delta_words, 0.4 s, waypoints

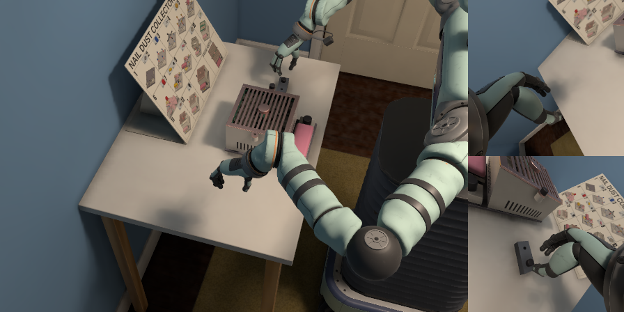R 165 1095 1212, -1 100 0, -91 0 -42, 28, tips 13 19 105, 20 59 106, 5 60 105. L 5 997 704, 1 100 0, 97 -1 -26, 45, tips 13 -11 105, 20 -68 106, 6 -68 105. Base. Camera 1166, 1 78 62, 100 -1 0

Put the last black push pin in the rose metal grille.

R left 1 down 31 near 1 tipnear 1 close 6t500503500i500497499m500498499 L right 0 open 1t500501500m500500500 B500500500
